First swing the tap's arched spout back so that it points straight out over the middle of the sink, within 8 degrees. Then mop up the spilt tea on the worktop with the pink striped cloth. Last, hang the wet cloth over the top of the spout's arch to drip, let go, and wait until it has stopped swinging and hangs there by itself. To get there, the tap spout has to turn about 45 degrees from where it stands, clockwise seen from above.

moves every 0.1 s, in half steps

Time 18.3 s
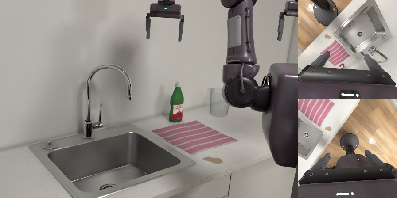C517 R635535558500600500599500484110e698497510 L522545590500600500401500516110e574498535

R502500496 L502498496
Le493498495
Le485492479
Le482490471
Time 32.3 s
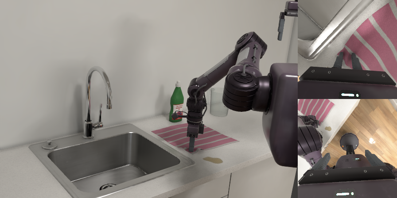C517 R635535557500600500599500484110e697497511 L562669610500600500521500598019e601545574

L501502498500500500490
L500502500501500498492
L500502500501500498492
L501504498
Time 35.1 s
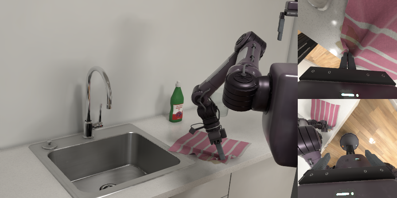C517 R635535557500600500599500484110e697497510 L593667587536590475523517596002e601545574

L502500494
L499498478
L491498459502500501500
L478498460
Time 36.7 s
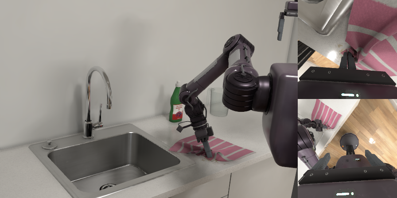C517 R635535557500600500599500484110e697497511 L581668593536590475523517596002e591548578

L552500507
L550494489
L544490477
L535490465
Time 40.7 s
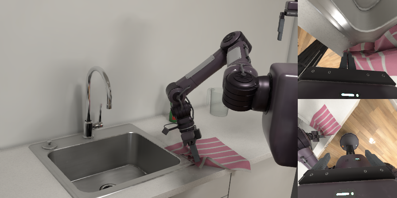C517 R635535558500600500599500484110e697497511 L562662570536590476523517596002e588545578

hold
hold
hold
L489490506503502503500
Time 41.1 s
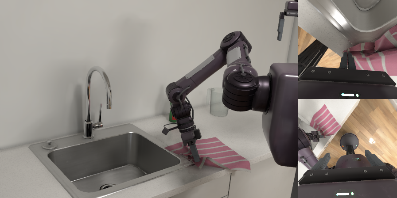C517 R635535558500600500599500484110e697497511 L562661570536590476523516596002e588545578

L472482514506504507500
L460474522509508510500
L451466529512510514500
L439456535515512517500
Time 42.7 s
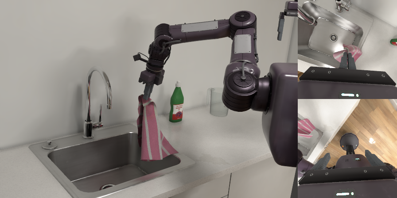C517 R635535557500600500599500484110e698497510 L507606606481596521560494580002e590526568

L452406532519516521500
L455404529519516521500
L457402530519516521500
L458400528519516521500
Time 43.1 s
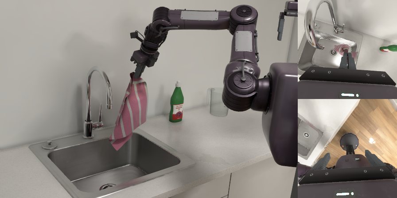C517 R635535557500600500599500484110e697497510 L496585613470588538570494571002e588521565

L460398527519516521500
L461398525519516521500
L461398525519516521500e477474477
L464402524520514519500
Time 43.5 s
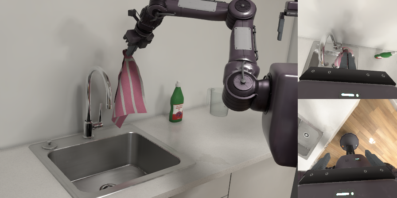C517 R635535558500600500599500484110e698497510 L487563619463576554579496561002e585515560

L466408523518514519500
L473422519515512517500
L478434517512510514500
L482448512511508511500
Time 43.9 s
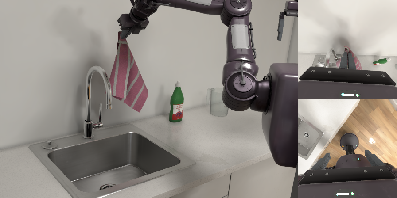C517 R635535558500600500599500484110e698497511 L481547624460565564584499554002e579512557

L488458508509506508500
L494472504505504504500
L497482501503502503500
hold
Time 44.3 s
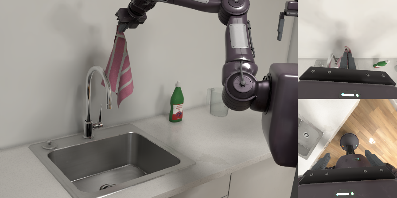C517 R635535557500600500599500484110e698497511 L479542625459562567586500552002e577511556

hold
hold
hold
hold
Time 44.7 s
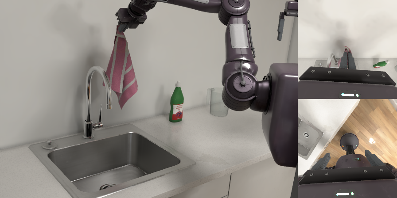C517 R635535558500600500599500484110e698497511 L479542626459562567586500552002e577511556

L502498494
hold
L504496495
hold
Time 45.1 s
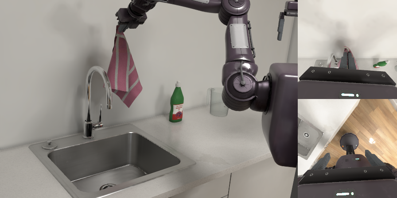C517 R635535557500600500599500484110e698497510 L479542625459562567586500552002e577511556

hold
hold
hold
hold
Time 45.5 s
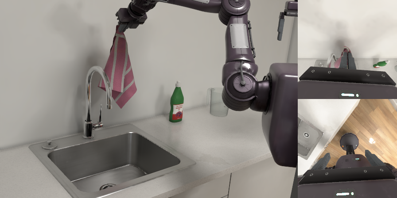C517 R635535558500600500599500484110e698497510 L479542625459562567586500552002e577511556

hold
hold
hold
hold
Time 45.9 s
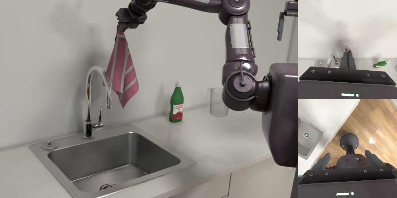C517 R635535558500600500599500484110e698497511 L479542625459562567586500552002e577511556

hold
hold
hold
hold
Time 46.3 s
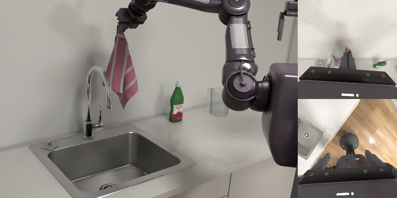C517 R635535558500600500599500484110e698497511 L479542625459562567586500552002e577511556

hold
hold
hold
hold
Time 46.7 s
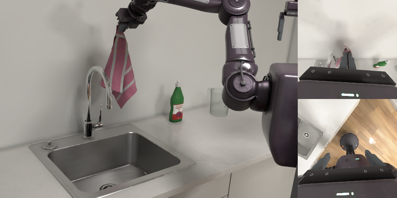C517 R635535558500600500599500484110e698497511 L479542625459562567586500552002e577511556

hold
hold
hold
hold
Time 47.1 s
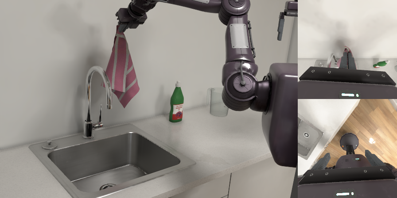C517 R635535558500600500599500484110e698497511 L479542625459562567586500552002e577511556

hold
hold
hold
hold
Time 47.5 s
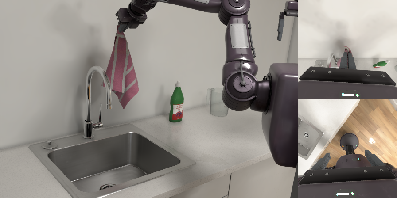C517 R635535558500600500599500484110e698497511 L479542625459562567586500552002e577511556

hold
hold
hold
hold
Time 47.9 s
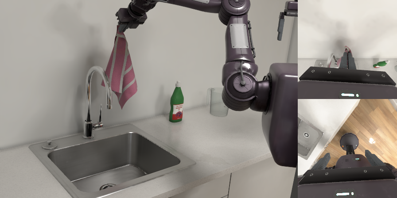C517 R635535558500600500599500484110e698497511 L479542625459562567586500552002e577511556

hold
hold
hold
hold
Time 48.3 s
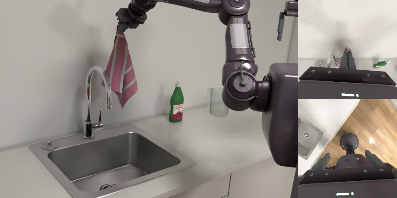C517 R635535558500600500599500484110e698497511 L479542625459562567586500552002e577511556

hold
hold
hold
hold
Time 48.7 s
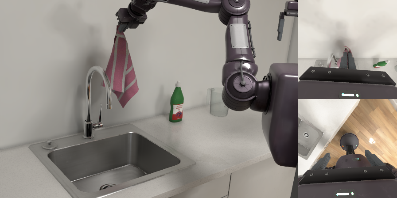C517 R635535558500600500599500484110e698497511 L479542625459562567586500552002e577511556

hold
hold
hold
hold
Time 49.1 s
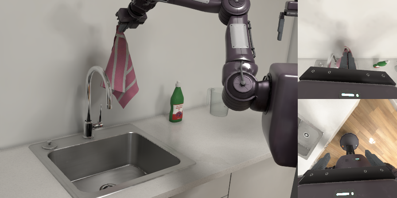C517 R635535558500600500599500484110e698497511 L479542625459562567586500552002e577511556

hold
hold
hold
hold
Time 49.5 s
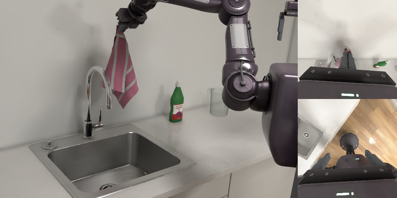C517 R635535558500600500599500484110e698497511 L479542625459562567586500552002e577511556

hold
hold
hold
hold
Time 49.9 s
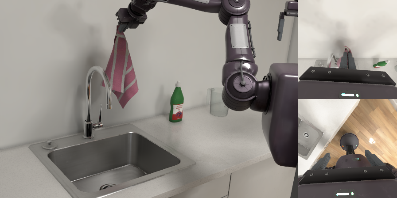C517 R635535558500600500599500484110e698497511 L479542625459562567586500552002e577511556

hold
hold
hold
hold
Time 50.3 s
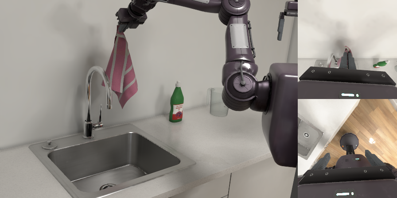C517 R635535558500600500599500484110e698497511 L479542625459562567586500552002e577511556

hold
hold
hold
L488498486
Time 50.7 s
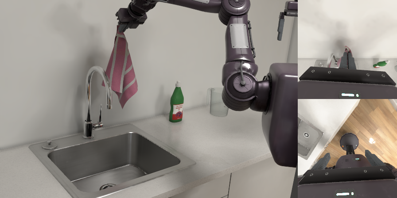C517 R635535558500600500599500484110e698497511 L479542625459562567586500552002e577511556

L472498475
L458496467
L447496460500502500500
L443498456
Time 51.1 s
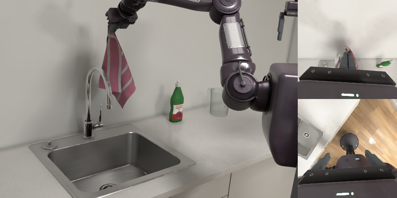C517 R635535557500600500599500484110e698497511 L468542618460562567586500551002e569510554

L443498456
L444498457
L446502458502502501500
L446510458502506501500
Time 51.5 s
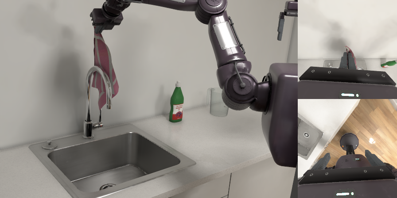C517 R635535558500600500599500484110e698497510 L455543609460561568587500550002e556509549

L448518458502510501500
L450524459504512502500
L452530460504512502500
L455536463502512501500
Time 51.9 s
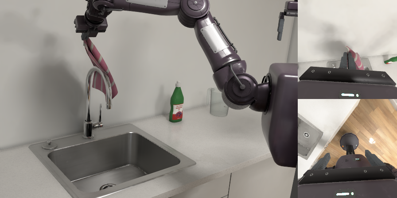C517 R635535557500600500599500484110e698497511 L443550601466560573591500542002e542512542

L462542467502514501500
L465548470504514502500
L469552472504512500500
L473556476503512499500
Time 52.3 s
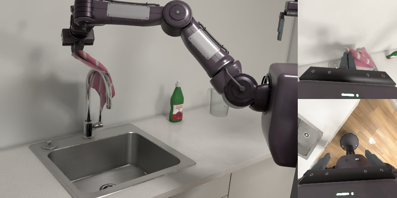C517 R635535558500600500599500484110e698497511 L435561595474559577594499533002e528519536

L480560481502514501500
L487564486504514502500
L491566490504514502500
L500568494502514501500
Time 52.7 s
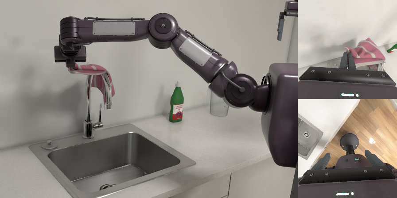C517 R635535557500600500599500484110e698497511 L431576593482557580598499522002e518529531

L507568499502514501500
L512564503502514501500
L516556504502514501500
L518546508502512501500
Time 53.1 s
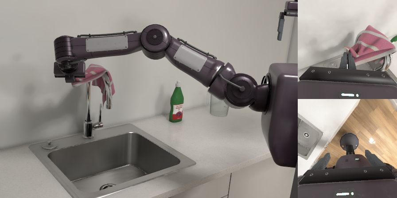C517 R635535558500600500599500484110e698497511 L434590594491556582599499512002e513537531

L522540509502510501500
L526538511502510501500
L527534514502512501500e491522496
L528532516503512499500
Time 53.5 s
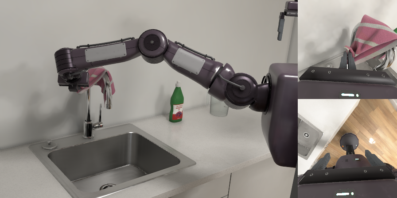C517 R635535558500600500599500484110e698497511 L439599598497555584600500503002e511541531

L532530518503510499500
L533526518502510501500
L535522519502512501500
L532518516502512501500
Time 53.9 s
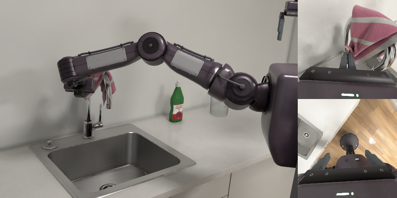C517 R635535558500600500599500484110e698497511 L445605603504553584600500495002e511544533

L526514511502508501500e494506493
L517506505e495500491
L509500499500502500500
L503498497
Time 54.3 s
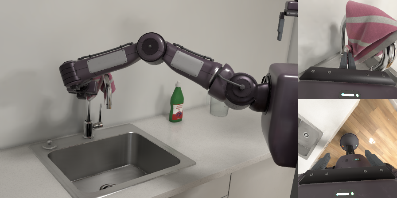C517 R635535557500600500599500484110e698497511 L448607604507553585600500492002e511543533

hold
hold
hold
hold
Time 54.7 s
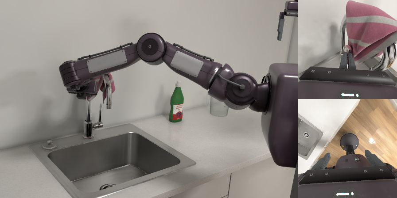C517 R635535558500600500599500484110e698497511 L448607604507553584600500492002e511544533

hold
hold
hold
L503496497500500500540
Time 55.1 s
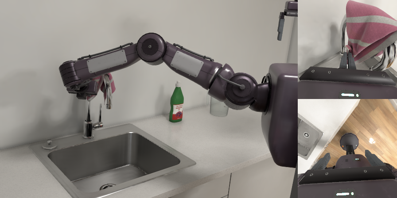C517 R635535557500600500599500484110e698497511 L448607604507553584600500492002e511544533

L503496497500500500540
L503498497500500500540
L503498497502500501540
L503498497502500501532
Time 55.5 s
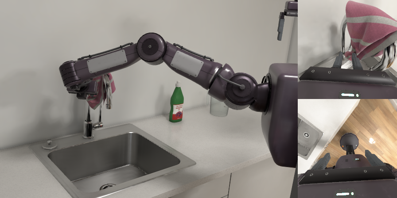C517 R635535558500600500599500484110e698497511 L448607604506553585600500492035e511544533

L503498497500500500500
hold
hold
L502496496
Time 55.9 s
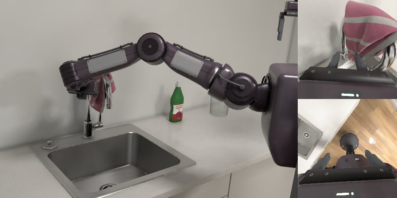C517 R635535558500600500599500484110e698497511 L448607604506553585600500492045e511544533

hold
hold
hold
hold
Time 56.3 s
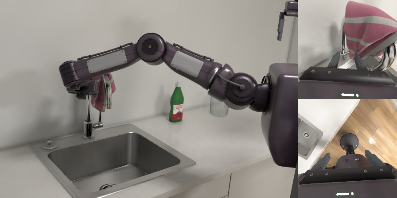C517 R635535557500600500599500484110e698497511 L448607604506553585600500492045e511544533

hold
hold
hold
hold
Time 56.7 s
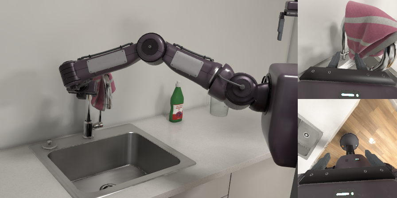C517 R635535558500600500599500484110e698497511 L448607604506553585600500492045e511544533

hold
hold
hold
hold
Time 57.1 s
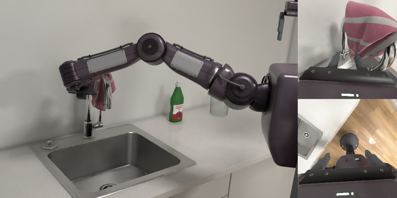C517 R635535558500600500599500484110e698497511 L448607604506553585600500492045e511544533

hold
hold
hold
hold
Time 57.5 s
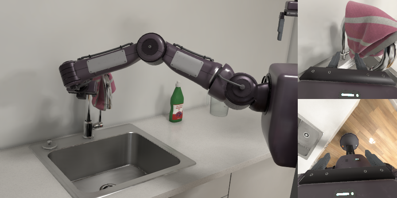C517 R635535558500600500599500484110e698497511 L448607604506553585600500492045e511544533

hold
hold
hold
hold
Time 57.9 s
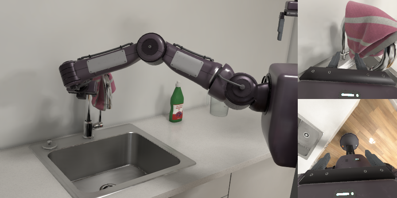C517 R635535558500600500599500484110e698497511 L448607604506553585600500492045e511544533

hold
hold
hold
hold
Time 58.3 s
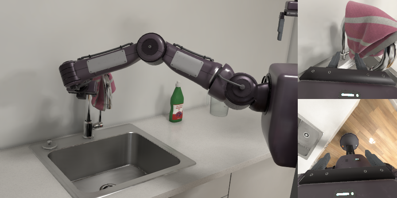C517 R635535558500600500599500484110e698497511 L448607604506553585600500492045e511544533

hold
L504502486
L502508475
L501514461
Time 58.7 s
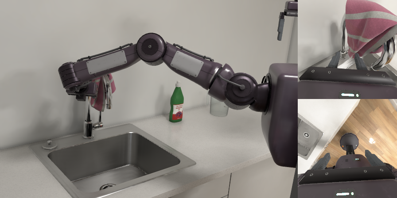C517 R635535558500600500599500484110e698497511 L447608601506553585600500492045e511544532

L502518449
L503520442
L504520439
L508520436e490508478
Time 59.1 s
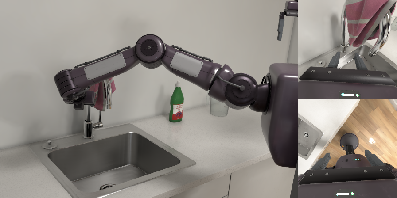C517 R635535557500600500599500484110e698497511 L447613588506553585600500493045e509545530

L510520439e490500467
L509516452e491500470
L506510466e492504477
L504504480
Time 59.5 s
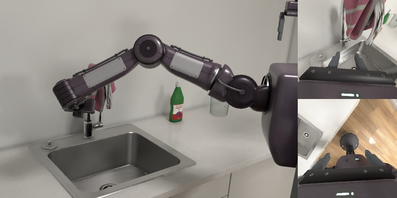C517 R635535557500600500599500484110e698497511 L449617579506553585600500492045e508544524

hold
hold
hold
hold
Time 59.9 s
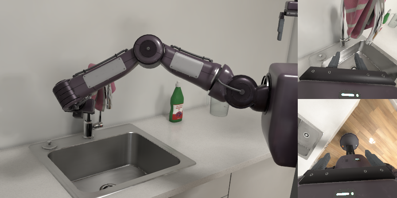C517 R635535558500600500599500484110e698497511 L449617579506553585600500492045e508544524

hold
hold
hold
hold
